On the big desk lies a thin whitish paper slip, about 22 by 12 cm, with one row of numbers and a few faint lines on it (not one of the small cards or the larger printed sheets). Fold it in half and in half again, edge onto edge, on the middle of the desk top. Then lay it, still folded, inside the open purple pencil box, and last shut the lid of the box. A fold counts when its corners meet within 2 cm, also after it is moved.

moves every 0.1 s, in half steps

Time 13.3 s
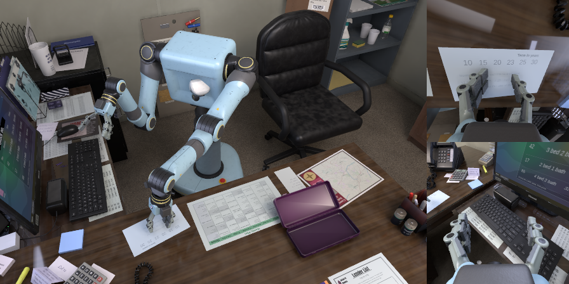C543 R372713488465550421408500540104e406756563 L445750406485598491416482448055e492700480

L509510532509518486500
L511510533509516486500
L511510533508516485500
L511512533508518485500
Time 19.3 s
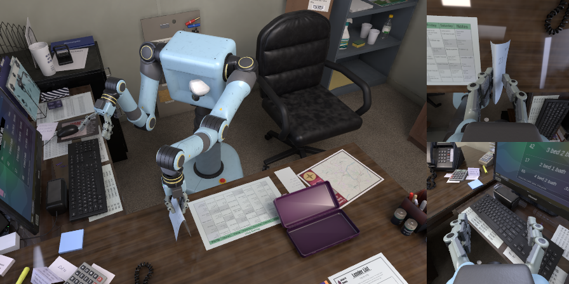C543 R372713488465550421408500540104e405756563 L463727407499600491406496466018e497700478

L601498454489498499500
L599498455489498499500
L598498456487498498503
L597496459487498498500
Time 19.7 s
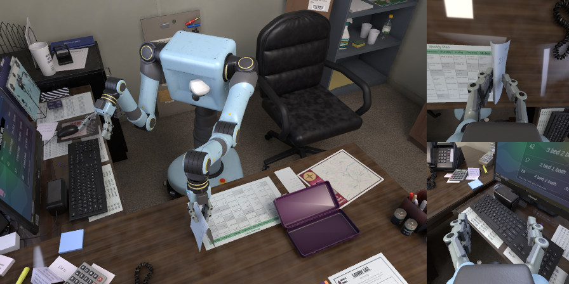C543 R372713488465550421408500540104e405756563 L486726396500598482407494465020e509704475

L598498466490498495500
L598498472492498494497
L596500476493498493500
L595500478493500493500
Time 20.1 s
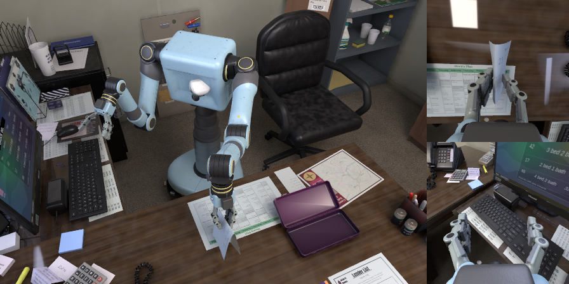C543 R372713488465550421408500540104e405756563 L505726390503597476407495464018e520706473

L598498478493500493500
L598498478492498494500
L598498478493498493500
L595500478493500493500
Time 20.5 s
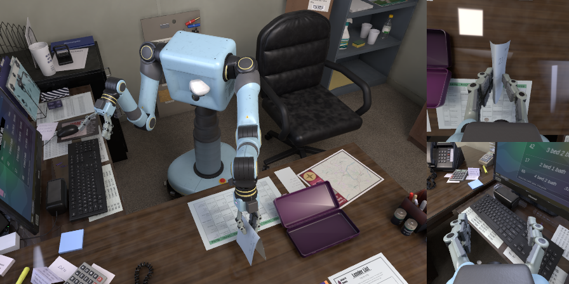C543 R372713488465550421408500540104e405756563 L524726385508596472407497464018e530706472

L595498478493500493500
L589498480493498493491
L560498487496498496491
L523498496499500499491
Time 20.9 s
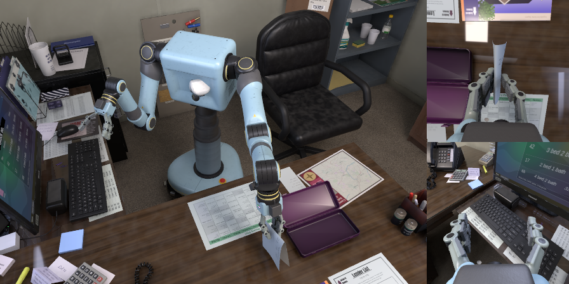C543 R372713488465550421408500540104e405756563 L541726380512594469407500463009e538704471

L501498499
hold
L499500501499500499495
L499498501
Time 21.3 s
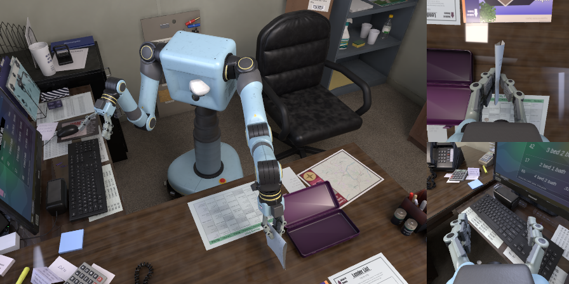C543 R372713488465550421408500540104e406756563 L541726380512594468407500464002e539704471

hold
L500498500
hold
L500500500500496503500
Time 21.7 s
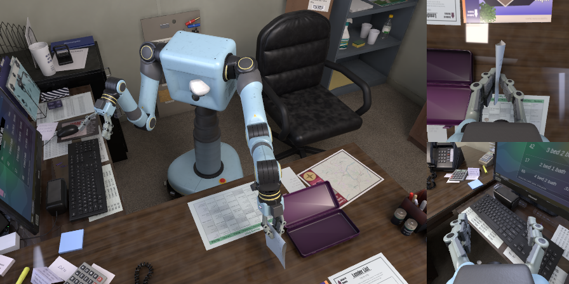C543 R372713488465550421408500540104e406756563 L541726380513594468407500464002e539704472

L500498500491474511500
L499496499483452520500
L497498500478440527500
L499498499477436528500
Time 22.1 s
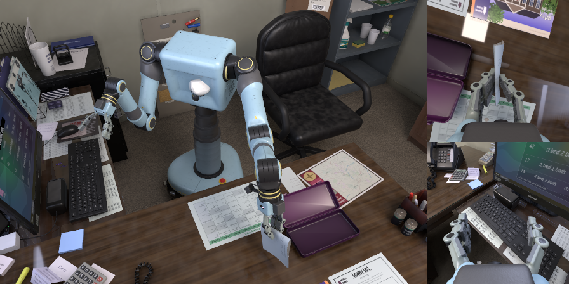C543 R372713488465550421408500540104e406756563 L541726380511593464417489445002e540708473

L499500499477436528500
L497498497477436528500
L497498497478436527500
L497498497478436527500
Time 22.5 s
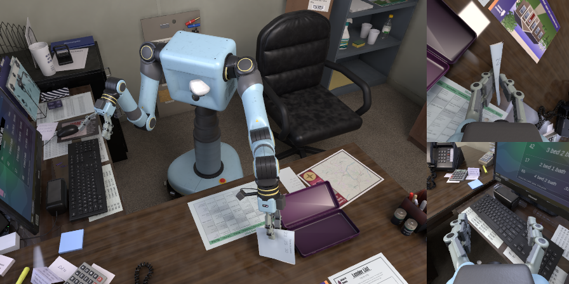C543 R372713488465550421408500540104e405756563 L541726379512588454458462417002e542714475

L497500497478436527500
L496498498477436528500
L497498500477436528500
L499500496473440524500
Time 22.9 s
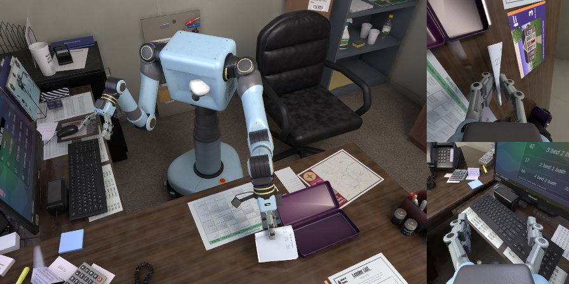C543 R372713488465550421408500540104e406756563 L540726379517583447505446416002e542718477

L502506490464456513500
L504514483452472500500
L507520481443488487500
L507522481439496479500
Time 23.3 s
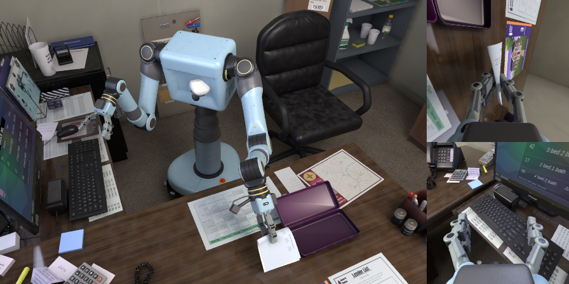C543 R372713488465550421408500540104e406756563 L540728376526569433525428435002e543729484

L502528493450502480500
L497536508470502487500
L493544522
L488546529501500501500
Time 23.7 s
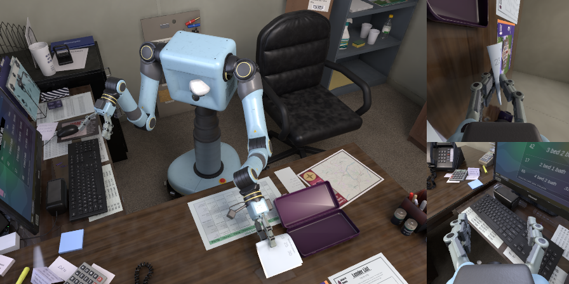C543 R372713488465550421408500540104e405756563 L541734376533544416516410459002e545742494

L487544533510500505500
L486540536515500505500
L488538535515500505500
L488534532515500505500
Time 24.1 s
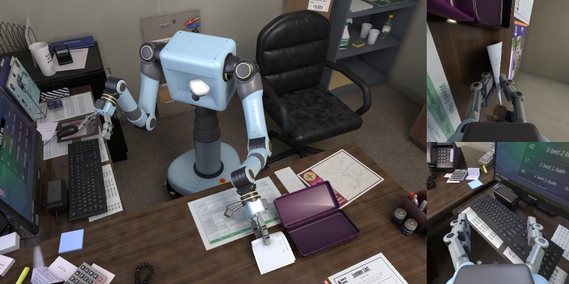C543 R372713488465550421408500540104e406756563 L538743383531550419519414453002e546745498

L488530529517500507500
L490524525517500507516
L493512517
L497500508504500502500
